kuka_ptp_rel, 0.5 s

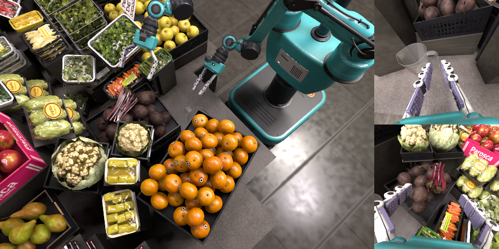R joints 25 43 131 50 56 111, 762 -340 870, 77 34 -54, 44 -90 6, 116. L joints -55 65 165 -56 69 76, 534 -200 666, 84 14 -53, 17 -99 0, 25. Torso joints 22. Camera 934 247 1737, -21 -30 -93, -77 63 -3

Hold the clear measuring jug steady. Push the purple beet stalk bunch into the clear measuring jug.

R: PTP_REL {A1 -2.67, A2 6.07, A3 1.79, A4 -2.30, A5 -2.57, A6 2.31}
R: GRIP(102.0)
L: PTP_REL {A1 4.21, A2 7.94, A3 -0.49, A4 1.03, A5 -3.46, A6 -2.63}
